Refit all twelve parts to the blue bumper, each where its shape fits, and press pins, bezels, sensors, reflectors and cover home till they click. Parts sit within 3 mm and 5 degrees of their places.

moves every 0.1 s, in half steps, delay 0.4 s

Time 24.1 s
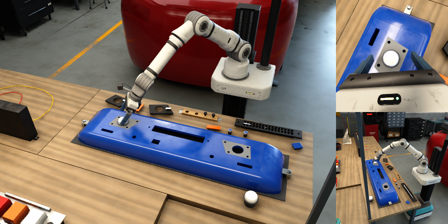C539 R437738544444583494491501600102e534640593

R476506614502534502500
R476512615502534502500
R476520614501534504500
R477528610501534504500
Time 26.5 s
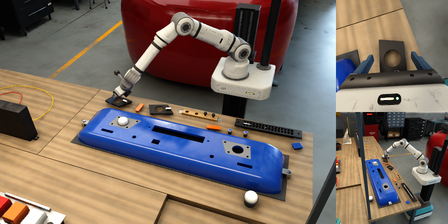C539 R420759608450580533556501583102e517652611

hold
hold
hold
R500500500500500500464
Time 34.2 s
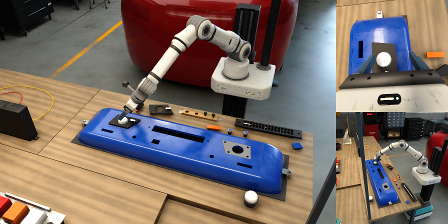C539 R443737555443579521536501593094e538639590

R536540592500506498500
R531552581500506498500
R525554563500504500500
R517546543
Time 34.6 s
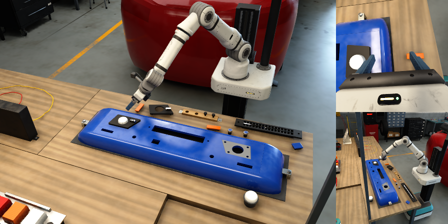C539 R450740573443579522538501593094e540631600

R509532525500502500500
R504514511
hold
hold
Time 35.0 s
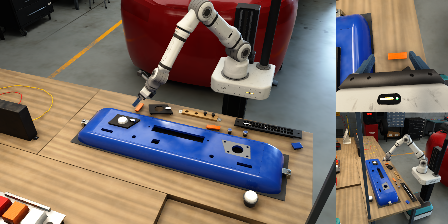C539 R456750588444580524541501591094e538631603

R496504501
R493510503
R488522506
R487530505
R488534506
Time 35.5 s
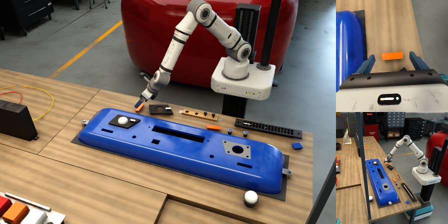C539 R456753590445580524541501591094e537632603

R493532503
R498524502
R500518500
hold
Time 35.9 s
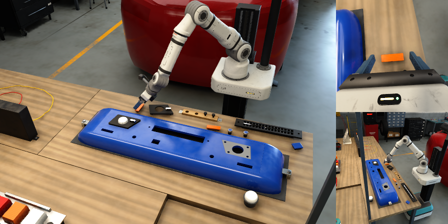C539 R454758591445580524541501591094e533636602

hold
R500500500
hold
hold
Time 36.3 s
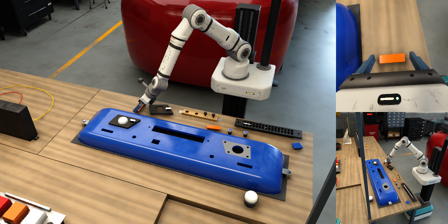C539 R454762591445580524541501591094e531638602

R500500500500500500464
hold
hold
hold
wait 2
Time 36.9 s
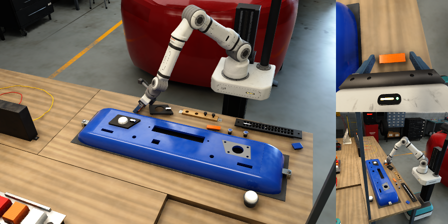C539 R454763591445580524541501591093e531638601

hold
hold
R500492500
R500478500500498502500
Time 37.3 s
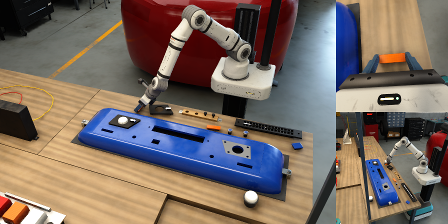C539 R454763591445580524541501591071e531638601

R497454493495490503500
R491428484491480504500
R483412465487466505500
R472406442484452507500
R465416420484438507500
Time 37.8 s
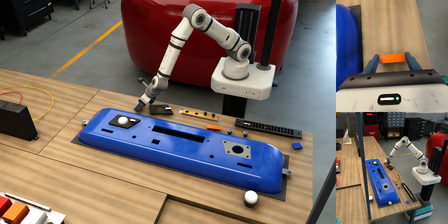C539 R453758590443579522539502592071e533635603

R458430406486432507500
R455450399490428506500
R454466395495426503500
R455478393499426504500
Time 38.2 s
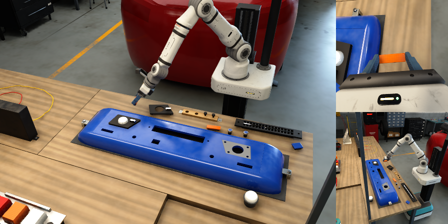C539 R449741580437578496509512599071e541626610

R455486393501426504500
R457498394505426505500
R456510396509426506500
R459520402513430507500
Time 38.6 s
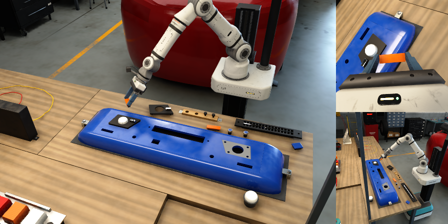C539 R440733560445575463460515591071e537628611

R463528411514434509500
R471528430512448509500
R480526454508464508500
R489516475505480505500
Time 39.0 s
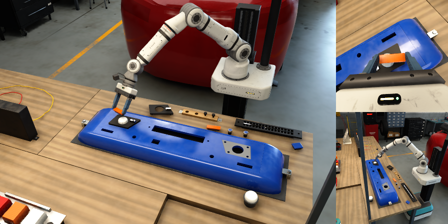C539 R432734540466577446421508561071e525643605

hold
hold
hold
R488502491
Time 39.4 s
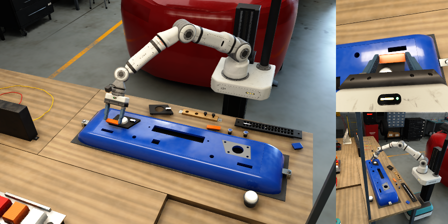C539 R427739530477579444407500537071e518657600

R475506482
R467510476
R468510478
R477510484
R488512491
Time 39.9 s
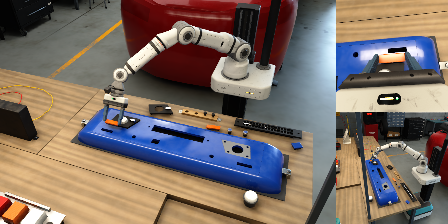C539 R426739529477579444407499537071e517661599

R495514495
R498516498
R500518500
R500516500
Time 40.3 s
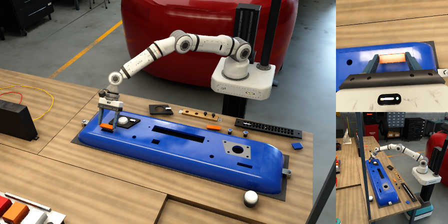C539 R420742525477579444407500537071e514670597

R500512502
hold
hold
hold
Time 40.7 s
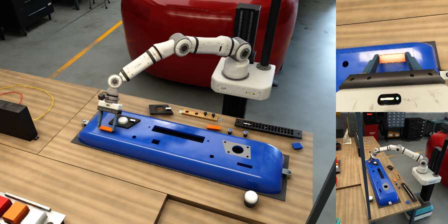C539 R420745524477579444407499536071e513672597

R500514500
R500526500
R500536500
R500544500
R498544500
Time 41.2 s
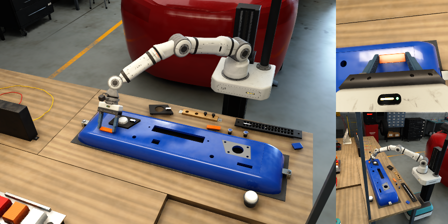C539 R420746524477579443407499536071e513672597

R498542500
R498524500
R498506500
R498496500
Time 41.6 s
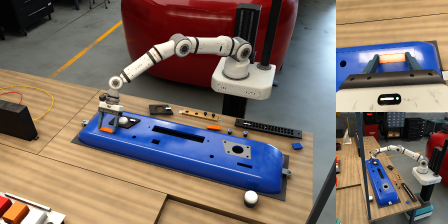C539 R420746524476578442407499537071e513673597

R498492500
R498490500
hold
hold
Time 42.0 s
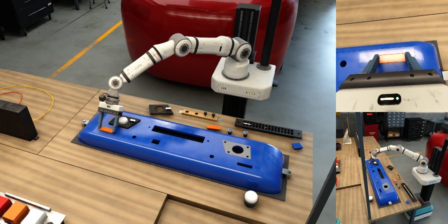C539 R420746524477579443407499537071e513672597

R498492500500500500511
R498496500
hold
hold
R502492500
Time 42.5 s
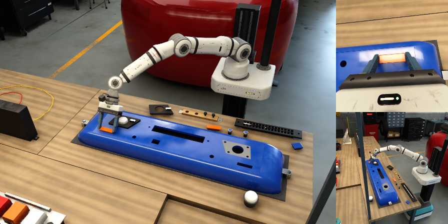C539 R420746524477579444407499537071e513672597

R508480502500496500500
R528474504500484500500
R554474506500474500500
R584476509502464500500
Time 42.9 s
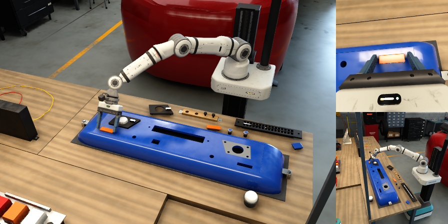C539 R420745524477579444407500537082e513672597

R606474512502460500500
R620476513502458498500
R624480514502458498500
R626484514502458498500
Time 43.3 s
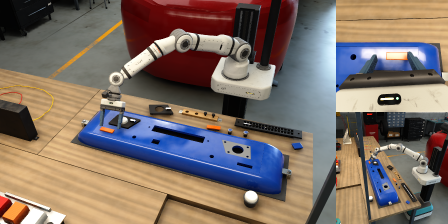C539 R432740526488580441402499518082e516662598

R627486517502460498500
R627488519500460498500
R627490519502458498500
R627494519502458498500
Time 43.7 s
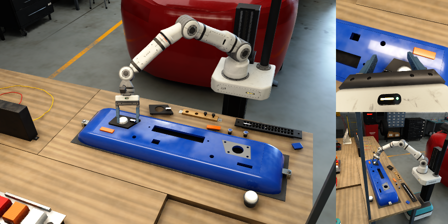C539 R454737528503581441400498493082e525646600

R627496519502458500500
R625500518502458500500
R623502518502458500500
R621506517502458498500
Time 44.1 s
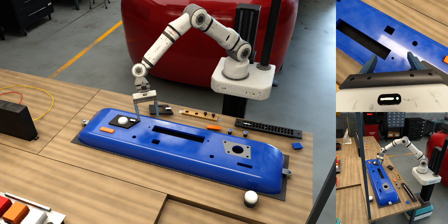C539 R478735531519581445406499466082e534635602

R619508519502458498500
R614512520502456498500
R612516520502458500500
R609522519500458500500
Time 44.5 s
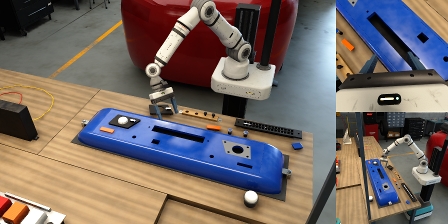C539 R503735535533582453419498441082e543627602

R607526518500458500500
R602534519502458500500
R598540518502460500500
R589548516500462500500
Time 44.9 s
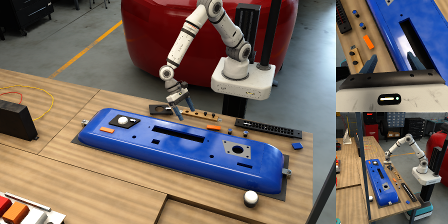C539 R526738538544582465439499421082e550623600

R576550515500466500500
R555544511500474500500
R536532506500484500500
R516516504500492500500
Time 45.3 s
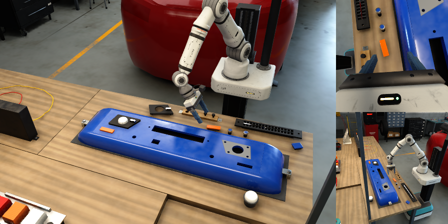C539 R545746542552583479464499407082e555624594

hold
hold
hold
R502504498500500500465
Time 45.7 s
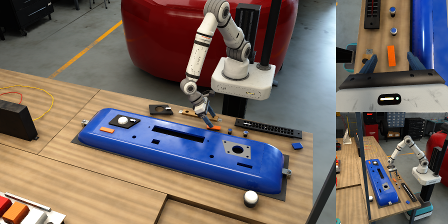C539 R554753543554583486476499403082e556627589

R506510499
R510522500
R512532501
R510534500
R504530499
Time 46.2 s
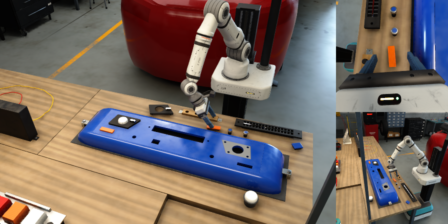C539 R555755543554583486477499403070e555627589

R500524500
R500516500
R500508500
hold
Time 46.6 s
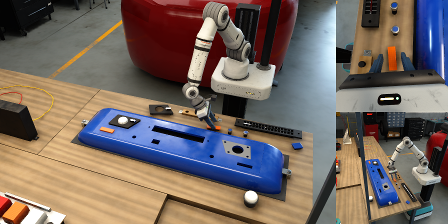C539 R556760543554583486477499403047e554630585

hold
hold
R500500500500502500463
hold
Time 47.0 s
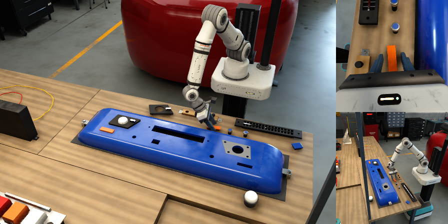C539 R556763543554583486477499403047e553632584

hold
hold
hold
hold
R500492500
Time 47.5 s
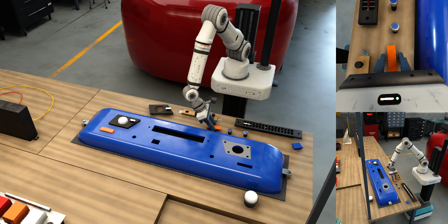C539 R556763543554583486476499403026e553632584

R500480498
R503458488500502500500
R506434473
R512420449500504500500
